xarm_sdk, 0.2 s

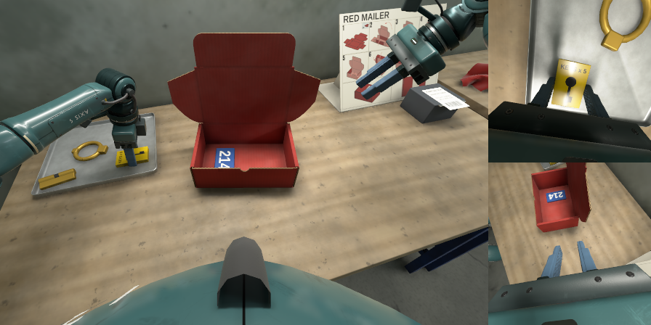R 567 -266 1003, 8 61 -78, 99 0 10, 30. L 561 313 800, -4 17 -98, 97 25 0, 55. Base. Head 0 48. Camera 108 0 1265, 67 0 -74, 0 -100 0
right.set_servo_cartesian([566.6, -266.1, 1002.9, 172.5, -37.7, 94.6])
right.set_gripper_position(236)
left.set_servo_cartesian([560.9, 313.3, 799.7, 179.7, -9.9, 104.4])
left.set_gripper_position(425)
base.move(0.0, 0.0, 0.0)
head.move(0.0, 47.9)

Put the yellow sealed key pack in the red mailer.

left.set_servo_cartesian([559.9, 313.3, 814.7, 179.7, -9.9, 104.5])
left.set_gripper_position(401)
base.move(0.1, 0.0, 0.0)
